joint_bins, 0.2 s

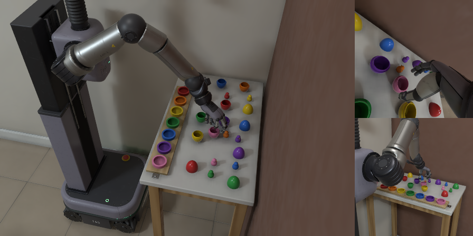R joints 131 -6 11 93 -78 -26 107, 583 -94 881, 0 0 -100, 90 -44 0, 56, tips 13 5 105, 20 74 106, 5 74 105, -8 34 56. Torso joints 740. Base. Camera 646 -998 1796, -16 70 -70, 97 23 0

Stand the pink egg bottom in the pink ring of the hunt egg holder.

127 126 128 128 130 127 130 180 128 128 128 128 128 128 128 128 128 128 128 128 128 128 128 128
